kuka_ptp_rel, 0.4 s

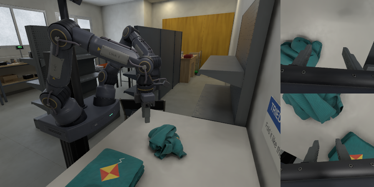R joints -20 37 -5 82 -17 68 -17, 517 -112 989, 0 1 -100, 65 -76 -1, 38. L joints -9 30 12 99 -28 62 36, 455 116 967, 0 0 -100, 0 100 0, 72. Torso joints 503. Base. Camera 770 -631 1302, -44 83 -33, 89 46 -3

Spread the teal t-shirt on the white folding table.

R: PTP_REL {A1 3.58, A2 9.67, A3 2.67, A4 -12.71, A5 -1.71, A6 2.95, A7 -13.73}
L: PTP_REL {A1 -1.28, A2 8.40, A3 -1.07, A4 -6.58, A5 -1.41, A6 -1.56, A7 1.07}
